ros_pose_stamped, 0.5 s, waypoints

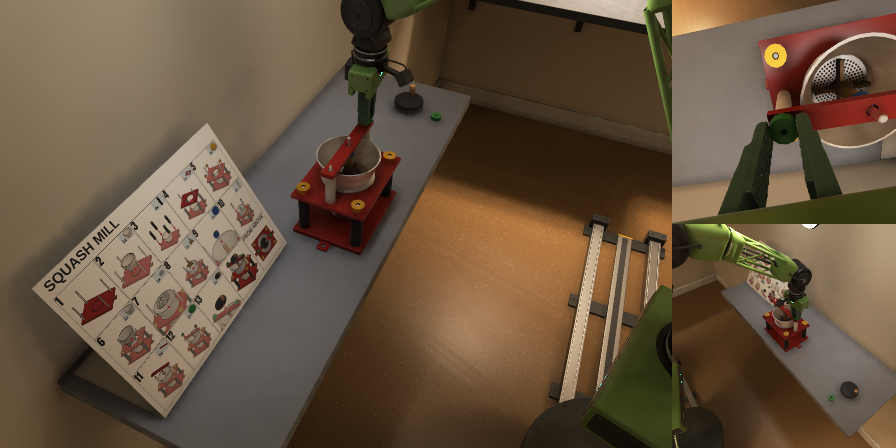R 810 85 196, 0 0 -100, -34 94 0, 25. Base. Camera 247 839 855, 45 -53 -72, -75 -66 1
pose: {position: {x: 0.8097, y: 0.0847, z: 0.1959}, orientation: {x: -0.175, y: 0.985, z: -0.001, w: 0.000}}
gripper: {position: 0.0250}
base: {forward: 0.0000, left: 0.0000, turn_left: 0.000}

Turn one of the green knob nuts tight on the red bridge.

pose: {position: {x: 0.8097, y: 0.0848, z: 0.1959}, orientation: {x: -0.433, y: 0.901, z: -0.001, w: 0.000}}
gripper: {position: 0.0352}
